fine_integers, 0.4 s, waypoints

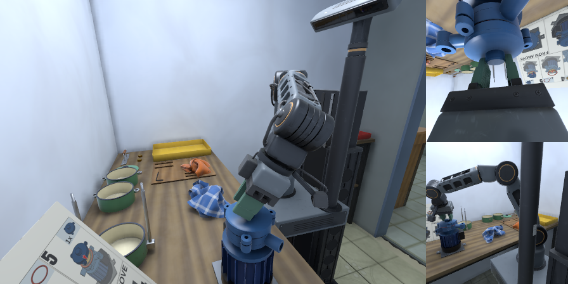R 378 372 209, 46 -18 -87, 37 93 0, 31. Base. Camera 510 679 445, -21 -93 -30, -97 23 -2
37839,37192,20867,4915,25885,-1352,3125,0,0,0

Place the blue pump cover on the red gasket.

37813,37191,20867,4916,25883,-1368,4624,-6,1,-4
